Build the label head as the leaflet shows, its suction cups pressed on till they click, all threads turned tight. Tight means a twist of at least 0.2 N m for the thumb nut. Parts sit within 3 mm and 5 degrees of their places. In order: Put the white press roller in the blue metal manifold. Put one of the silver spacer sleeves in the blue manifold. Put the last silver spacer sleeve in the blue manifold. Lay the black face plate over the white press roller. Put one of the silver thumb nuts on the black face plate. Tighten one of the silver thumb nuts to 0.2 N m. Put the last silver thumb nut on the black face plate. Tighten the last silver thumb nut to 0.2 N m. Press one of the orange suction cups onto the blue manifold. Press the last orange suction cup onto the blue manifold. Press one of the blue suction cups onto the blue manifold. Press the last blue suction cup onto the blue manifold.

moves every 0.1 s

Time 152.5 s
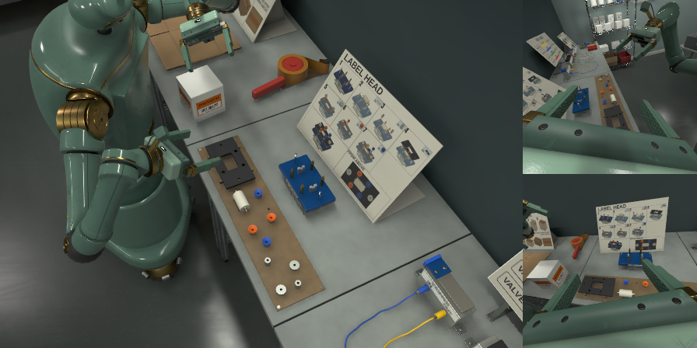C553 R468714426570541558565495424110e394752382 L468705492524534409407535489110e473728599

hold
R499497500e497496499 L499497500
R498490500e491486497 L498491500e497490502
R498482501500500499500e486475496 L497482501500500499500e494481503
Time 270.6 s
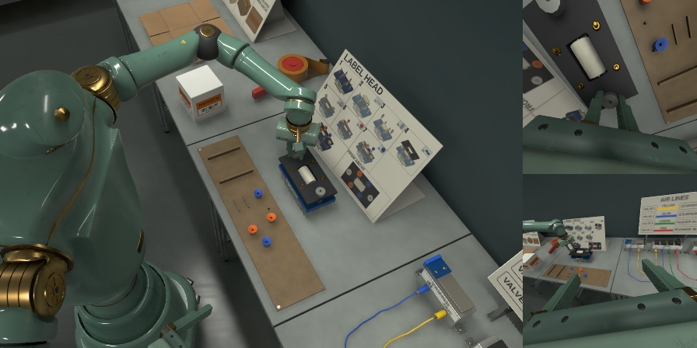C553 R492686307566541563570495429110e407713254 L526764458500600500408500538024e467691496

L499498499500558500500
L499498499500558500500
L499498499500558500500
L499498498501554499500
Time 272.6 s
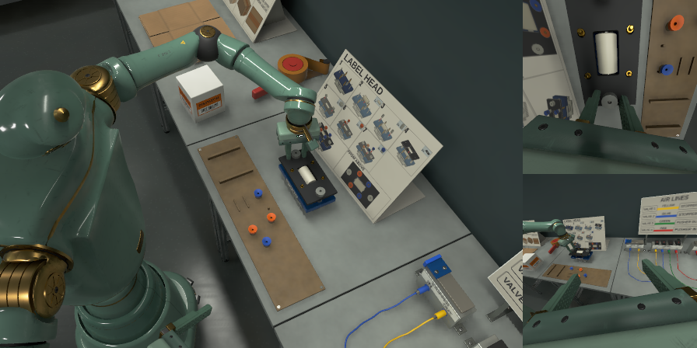C553 R492686307566541563570495429110e407713254 L526763457500600500403500476034e467692496

L499500500499443500500
L499500500499443500500
L499500501500442500500
L500499500500442500500
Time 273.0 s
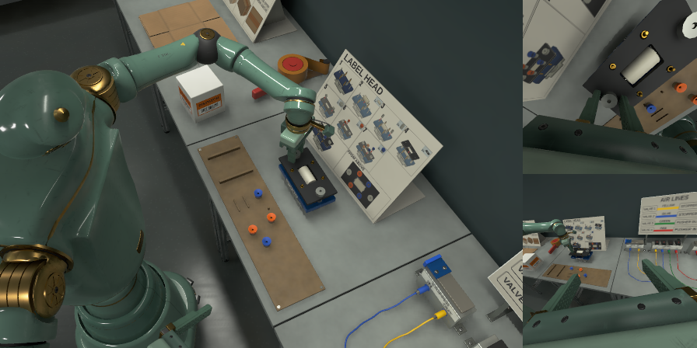C553 R492686307566541563570495429110e407713254 L526763457500600500453500412034e466695497

L500499500499442500500
L500500500499442500500
L499500500500442501500
L499500500500443501500
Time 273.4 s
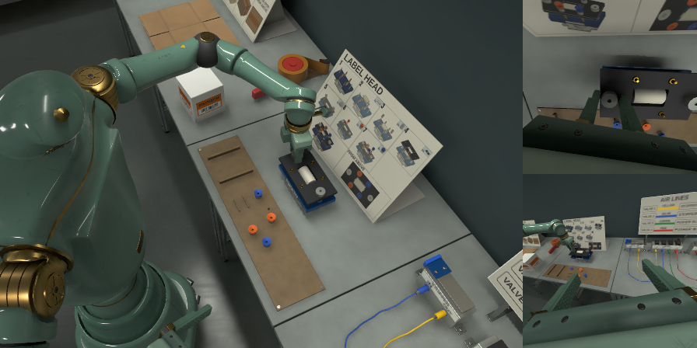C553 R492686307566541563570495429110e407713254 L526763457500600500534500406034e466698497

L500500500500443500500
L500500501500442500500
L499499500500442500500
L499499500499442500500
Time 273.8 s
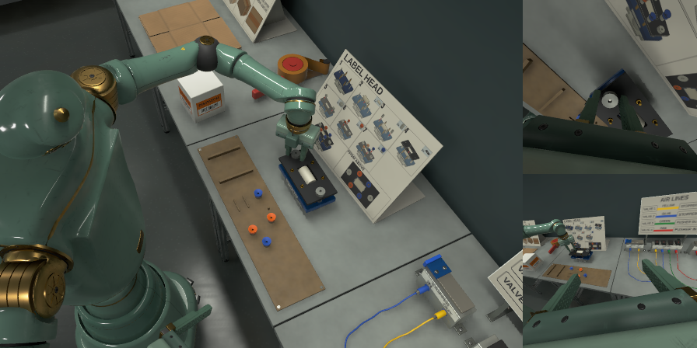C553 R492686307566541563570495429110e407713254 L526763457500600500592500462034e465701497

L499500500499443500500
L500500500500443500500
L500500500500442501500
L500500500500442500500
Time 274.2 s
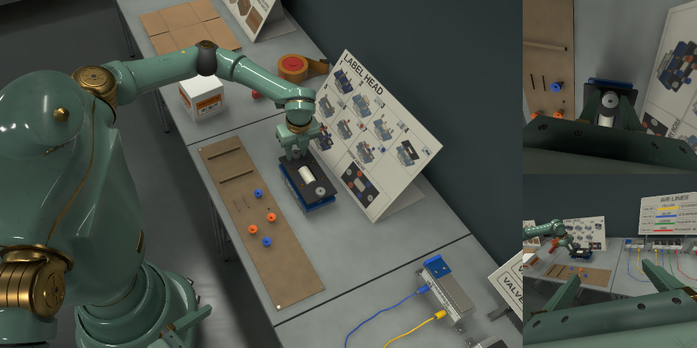C553 R492686307566541563570495429110e407713254 L526763457500600500590500543034e465704496

L499500500500442500500
L499500500499443500500
L499500500499446500500
L499500500500466500500
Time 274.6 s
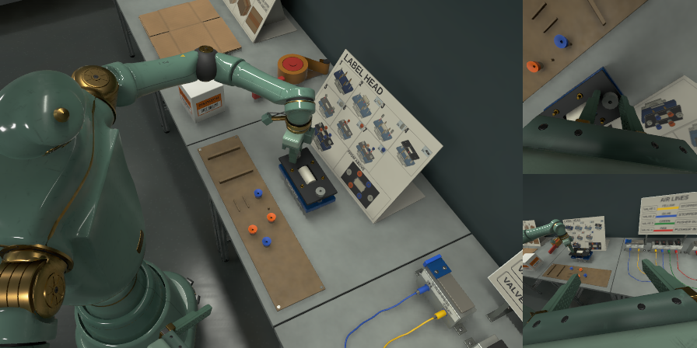C553 R492686307566541563570495429110e407713254 L526763457500600500533500594034e464709496

L500499500500487500500
hold
hold
L499500500500500500466
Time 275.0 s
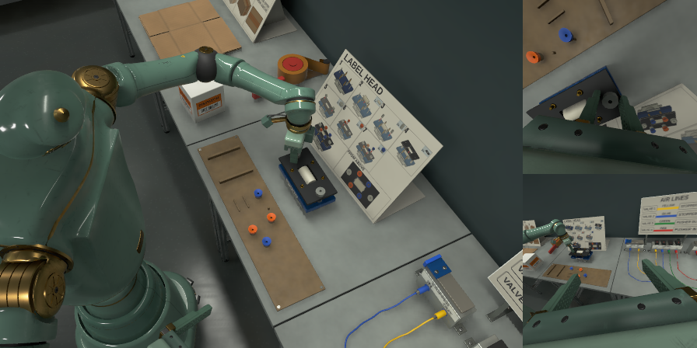C553 R492686307566541563570495429110e407713254 L526763457500600500529500596034e464709496

hold
hold
hold
L499499499500504500500
L499499499500524500500
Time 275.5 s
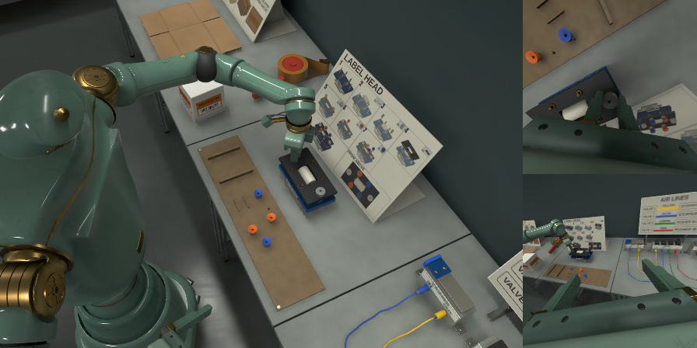C553 R492686307566541563570495429110e407713254 L526763458500600500530500595026e464709496

L499499499500545500500
L499499499500556500500
L499499499501558500500
L499499499501558500500
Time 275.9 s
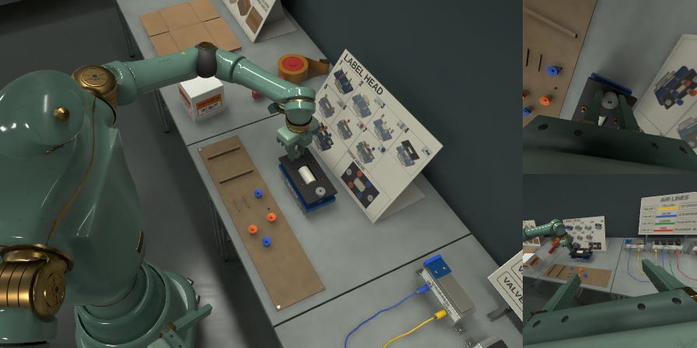C553 R492686308566541563570495429110e407713254 L526763458500600500586500552026e464705496

L499499499500558500500
L499499499500559500500
L499499499500559500500
L499499499500558499500
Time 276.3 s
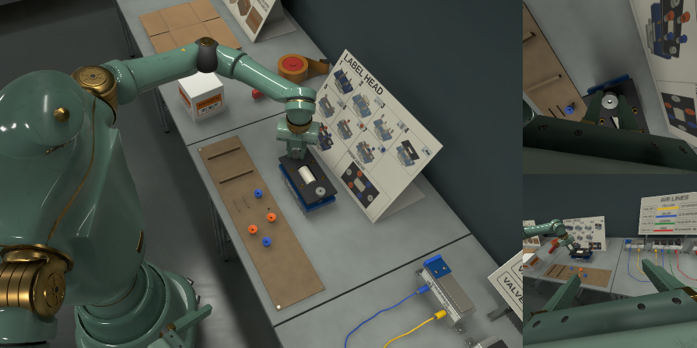C553 R492686307566541563570495429110e407713254 L526763458500600500596500471026e465702497

L499499498500558499500
L499499498500558499500
L499499498500559500500
L499499499501559500500
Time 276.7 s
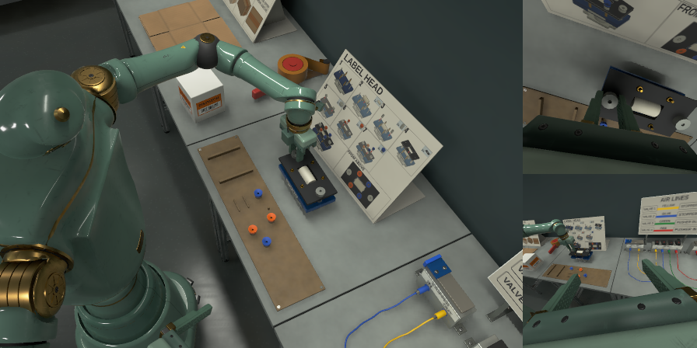C553 R492686308566541563570495429110e407713254 L526763458500600500543500410026e466698497

L499499499501559500500
L499499499500558500500
L499499499500558500500
L499499499500558500500
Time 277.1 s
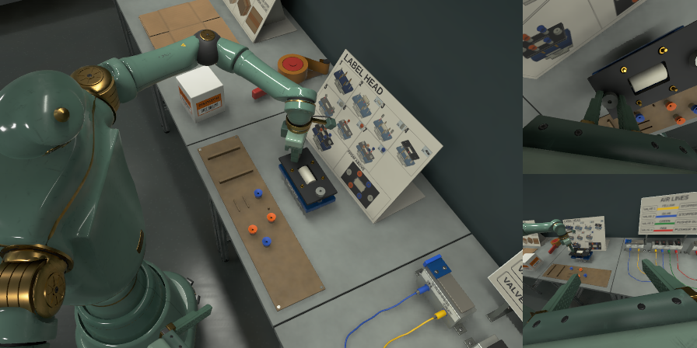C553 R492686307566541563570495429110e407713254 L526763458500600500462500407026e466695497

L499498499500559499500
L499498499500558499500
L499498499501558500500
L499498499501558500500
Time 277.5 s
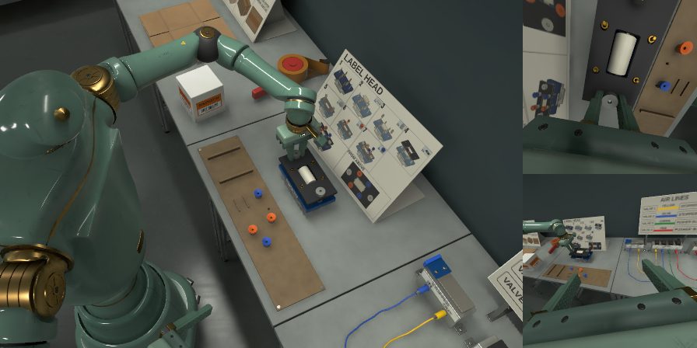C553 R492686308566541563570495429110e407713254 L526763458500600500406500467026e467693496

L499498499500558499500
L499498499500558499500
L499498499500558499500
L500498499501558500500
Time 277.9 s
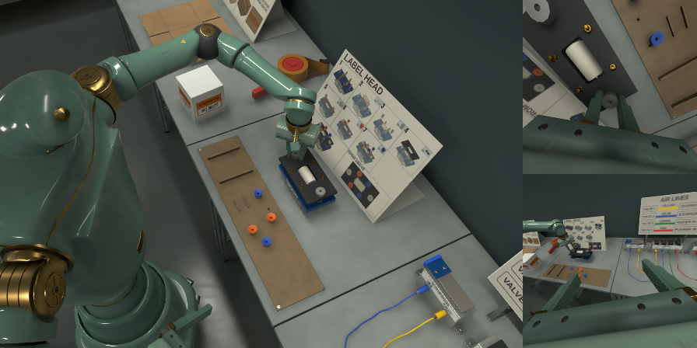C553 R492686307566541563570495429110e407713254 L526763458500600500412500548026e467690496

L500498499501558500500
L500498499500558499500
L500498499500554499500
L500498499500535499500
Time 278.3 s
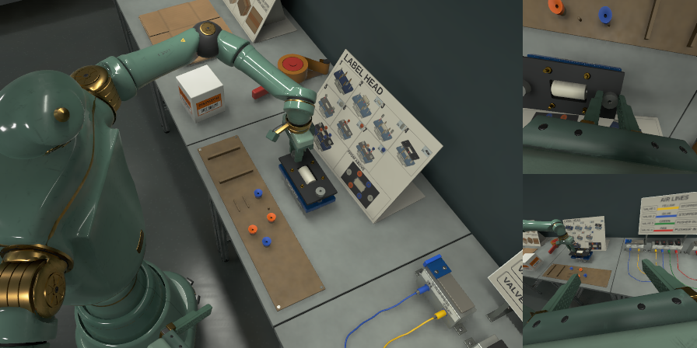C553 R492686307566541563570495429110e407713254 L526764458500600500474500597026e467688496

hold
L500498499500502500500
hold
hold
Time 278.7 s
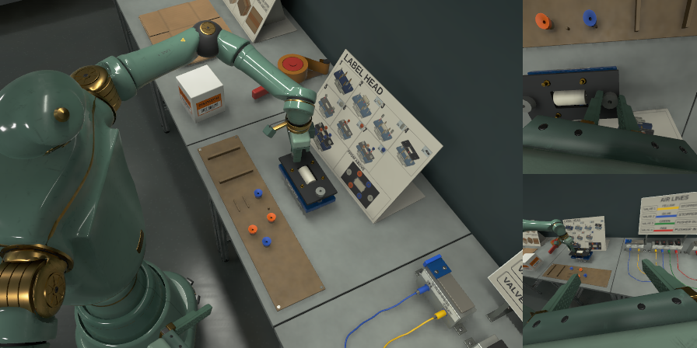C553 R492686307566541563570495429110e407713254 L526764458500600500487500599026e467688495

L500498499500499500510
L500498499500499500508
hold
hold
